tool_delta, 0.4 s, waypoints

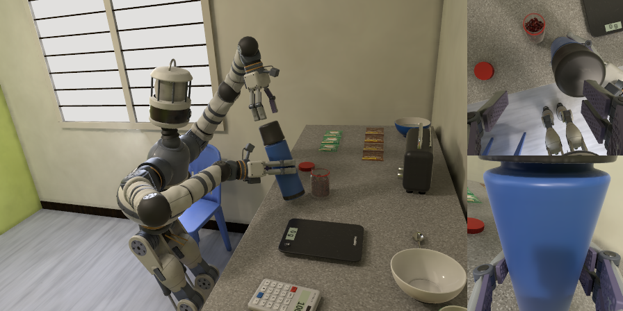R 121 528 1151, 93 17 32, 36 -36 -86, 72. L 79 363 1246, 20 96 -18, -56 -4 -83, 90. Camera 655, -4 38 93, 99 10 0

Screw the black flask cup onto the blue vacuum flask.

R484577529496494514490 L492441536504494407500
